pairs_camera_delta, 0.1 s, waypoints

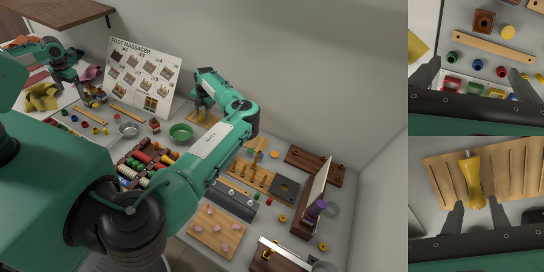R -12 -107 1098, -7 68 73, 85 42 -31, 41. L -603 -201 1035, -6 69 73, 92 32 -23, 110. Base. Camera 780, 6 -68 -73

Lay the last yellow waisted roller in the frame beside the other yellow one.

R: position x=+0 y=+13 z=+15 | L: position x=+1 y=+0 z=+0 rotation rx=+0.0 ry=+0.0 rz=+0.1 | base forward=+0 left=+0 turn_left=+0.0
